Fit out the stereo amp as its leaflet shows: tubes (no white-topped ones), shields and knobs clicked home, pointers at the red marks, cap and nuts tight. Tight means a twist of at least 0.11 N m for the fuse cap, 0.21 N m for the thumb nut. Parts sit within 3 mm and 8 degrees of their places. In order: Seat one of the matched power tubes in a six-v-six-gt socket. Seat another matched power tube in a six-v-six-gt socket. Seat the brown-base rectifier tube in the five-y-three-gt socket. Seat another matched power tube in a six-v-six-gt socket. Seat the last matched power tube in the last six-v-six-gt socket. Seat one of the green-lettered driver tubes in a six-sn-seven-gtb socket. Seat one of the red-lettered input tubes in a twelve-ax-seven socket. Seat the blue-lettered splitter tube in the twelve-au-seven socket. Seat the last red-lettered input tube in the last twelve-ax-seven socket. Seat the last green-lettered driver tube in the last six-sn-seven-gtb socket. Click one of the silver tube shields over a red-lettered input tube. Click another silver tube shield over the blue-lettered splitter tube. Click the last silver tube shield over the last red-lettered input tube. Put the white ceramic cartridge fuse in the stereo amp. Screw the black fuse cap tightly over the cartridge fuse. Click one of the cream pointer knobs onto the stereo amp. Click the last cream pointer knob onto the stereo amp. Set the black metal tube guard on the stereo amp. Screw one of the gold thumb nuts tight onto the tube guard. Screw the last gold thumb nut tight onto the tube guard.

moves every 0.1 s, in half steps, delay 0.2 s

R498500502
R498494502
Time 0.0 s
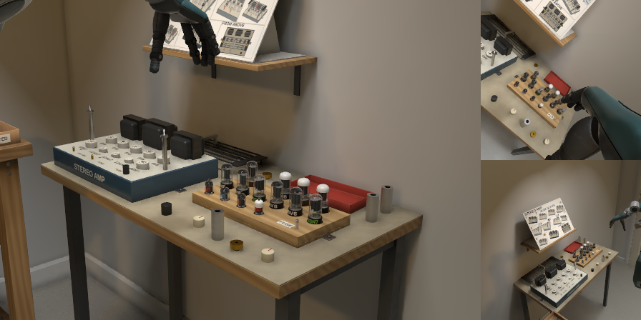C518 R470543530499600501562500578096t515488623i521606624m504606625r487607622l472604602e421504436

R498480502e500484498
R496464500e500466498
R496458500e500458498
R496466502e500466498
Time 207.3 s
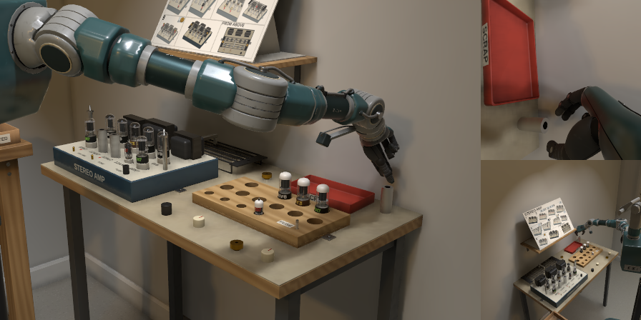C518 R583616587550587498503500600041t515519624i523575625m506575625r490540566l478539559e503554507

R498544500
R496524500
hold
R496496498500500500500
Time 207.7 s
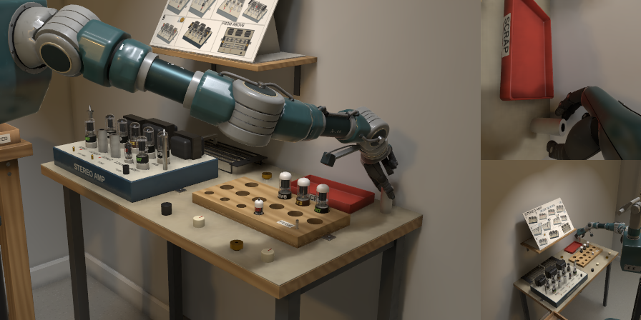C518 R584627587550586503495500600041t515519624i523575625m506575625r490540566l478539559e502561511

hold
hold
Rt500502500i501498500m500497500
Rt500504500i501496500m500495500
Ri500495500m500495500
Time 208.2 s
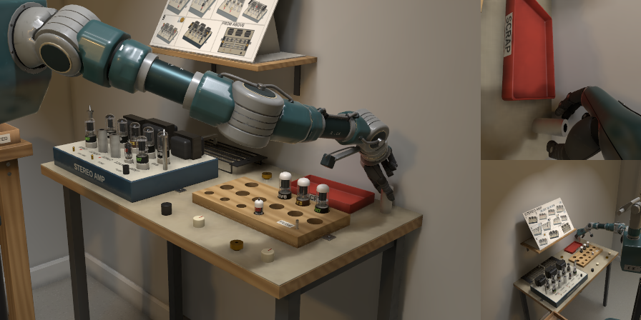C518 R584627587550587503495500600041t515519624i523574625m506574625r490540566l478539559e501562512

Rt500504500i500495500m500495500
Rt500503500i500495500m500495500
Rt500503500i500495500m500495500
Rt500503500i500495500m500495500
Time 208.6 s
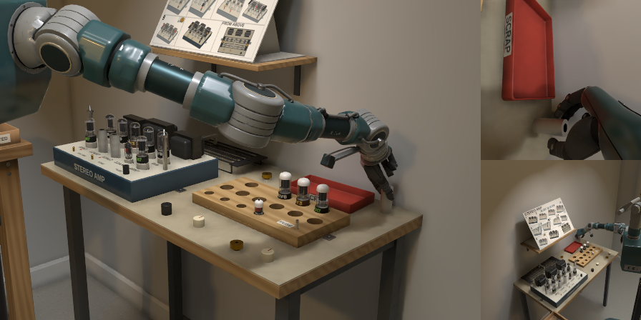C518 R584627587550587503495500600030t515523624i524569625m506568626r490540566l478539559e501562512

Rt500504500i500495500m500495500
Rt500499500i500497500m500494500
Rt501506499i499498499m500497498
Rt502519495i498493497m500493496r500500498l501501498
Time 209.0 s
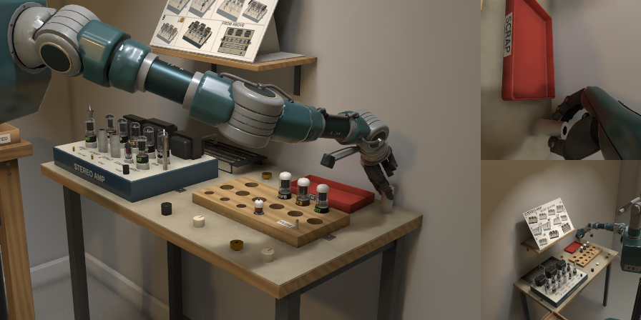C518 R584627587550587503495500600023t515525624i524563626m506563626r490540566l478539559e501562512

Rt503530490i498488496m499489494r500500497
Rt503530489i498486495m499487494r500500497l501501497
Rt503530489i498485495m499485493r500500497
Rr500500497l500500498
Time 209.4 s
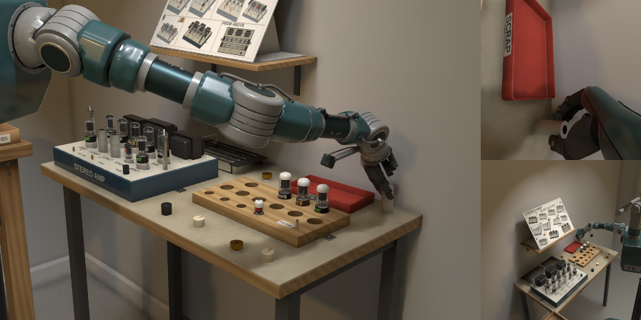C518 R584627587550587503495500600020t515528624i524563625m506562625r490541564l479539557e501562512

Rr500500497l500500498
Ri498485495r500500497l500500498
Rl502498501
Rl502498501
hold
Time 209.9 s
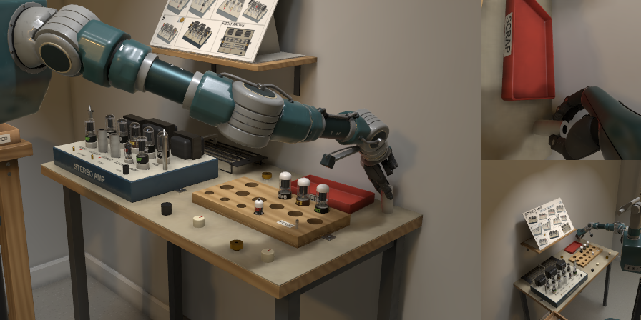C518 R584627587550587503495500600019t515528624i524562625m506561625r490540560l479540554e501562512

Rl501499501
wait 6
R488472501
R474444504500500498500
R447430510500504496500
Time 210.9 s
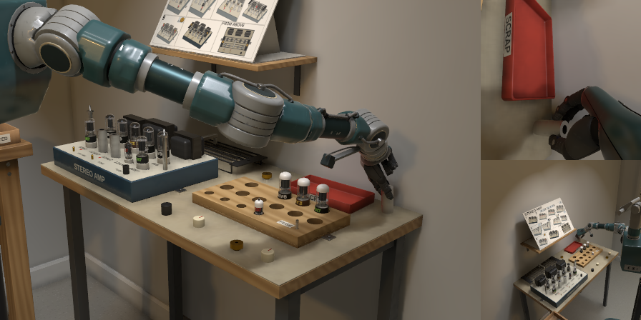C518 R583627587550587503495500600019t515528624i524562625m506561625r490540559l480537556e501562512

R420436519500506496500
R402446524500506496500
R395454527500506498500
R393462527502508498500
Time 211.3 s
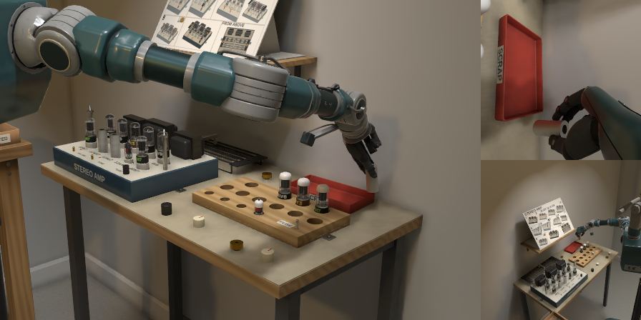C518 R571613589553585501498500600019t515528624i524562625m506561625r490540559l480537556e503549501

R393466527502508498500
R393470529500508498500
R395472531500508500500
R395474533500508500500
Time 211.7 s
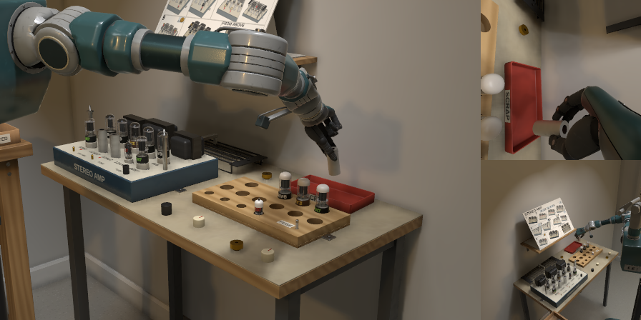C518 R552606594554584499502500600019t515528624i524562625m506561625r490540559l480537556e502538496

R397476533500508500500
R397476535500510500500
R398478538500510500500e503564540
R396480539500508500500
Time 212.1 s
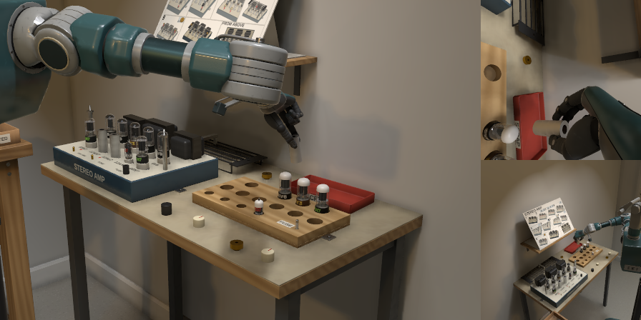C518 R529600601555584496508500600019t515528624i524562625m506561625r490540559l480537556e503542497

R398478542500508502500
R398480540500510502500
R398480542500510502500
R398480542500510504500
